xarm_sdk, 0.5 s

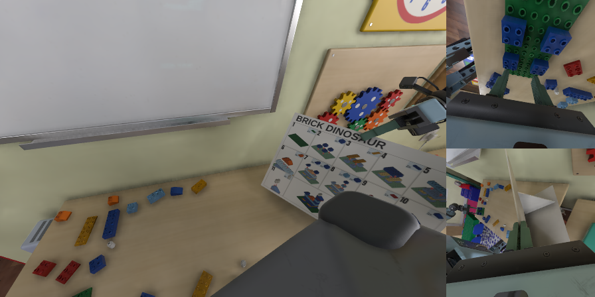R 288 -553 320, 43 59 -68, 32 -81 -49, 3. L 356 317 58, -4 -47 -88, 100 -8 -1, 47. Base. Camera 178 -40 564, 67 -36 -65, -47 -88 0
right.set_servo_cartesian([287.8, -553.1, 320.5, -144.1, -32.5, 0.5])
right.set_gripper_position(21)
left.set_servo_cartesian([356.2, 316.6, 58.4, -179.6, 28.5, 85.8])
left.set_gripper_position(364)
base.move(0.0, 0.0, 0.0)

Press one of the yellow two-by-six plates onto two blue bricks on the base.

right.set_servo_cartesian([288.1, -553.4, 320.5, -143.7, -32.4, 0.3])
right.set_gripper_position(0)
left.set_servo_cartesian([478.5, 299.6, 57.7, -179.5, 13.9, 79.5])
left.set_gripper_position(850)
base.move(0.0, 0.2, 0.0)
